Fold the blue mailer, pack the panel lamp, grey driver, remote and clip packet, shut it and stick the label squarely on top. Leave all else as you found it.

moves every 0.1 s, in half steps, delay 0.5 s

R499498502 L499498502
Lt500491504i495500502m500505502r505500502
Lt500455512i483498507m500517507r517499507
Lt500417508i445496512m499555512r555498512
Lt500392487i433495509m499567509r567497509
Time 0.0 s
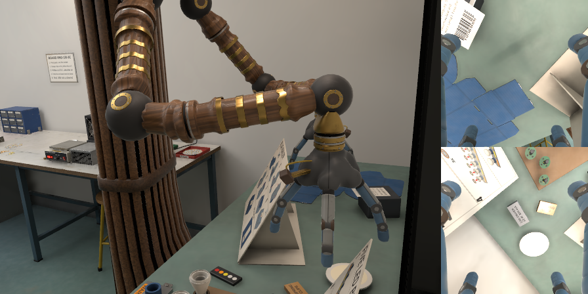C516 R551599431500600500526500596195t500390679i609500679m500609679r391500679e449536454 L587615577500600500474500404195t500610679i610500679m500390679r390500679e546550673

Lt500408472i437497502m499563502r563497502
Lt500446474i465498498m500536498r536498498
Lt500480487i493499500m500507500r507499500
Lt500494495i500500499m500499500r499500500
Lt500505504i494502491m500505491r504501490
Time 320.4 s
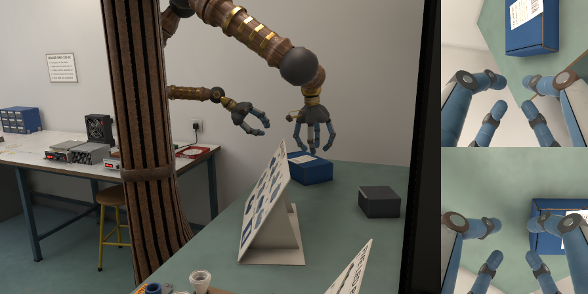C516 R592610623508600503540494592059t500460679i540500679m500539679r460500679e554520524 L549608707578562489460534415040t500530679i530500679m500470679r470500679e392543714

hold
hold
hold
hold
hold
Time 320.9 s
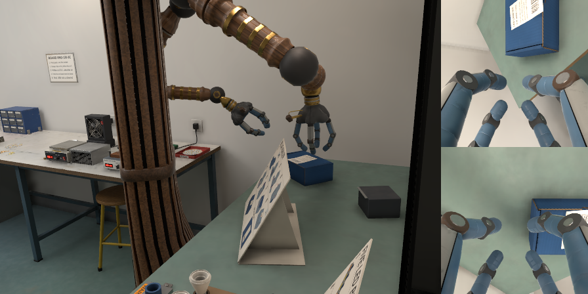C516 R592610623508600503540494592059t500460679i540500679m500539679r460500679e554520524 L549608707578562489460534415040t500530679i530500679m500470679r470500679e392543714

done
